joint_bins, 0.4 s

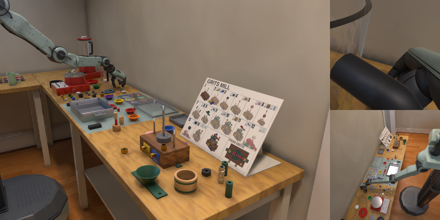R joints -14 41 42 2 -42 29, 823 234 804, 5 34 -94, 99 -15 0, 27, tips 19 24 148, 20 88 150, 8 52 90, -13 48 80. Torso joints 662. Base. Camera 20 -1726 1327, 50 80 -33, 85 -53 0

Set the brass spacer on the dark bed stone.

128 130 121 128 133 128 60 128 128 128 128 128 128 128 128 128 128 128 128 128 128 128 128
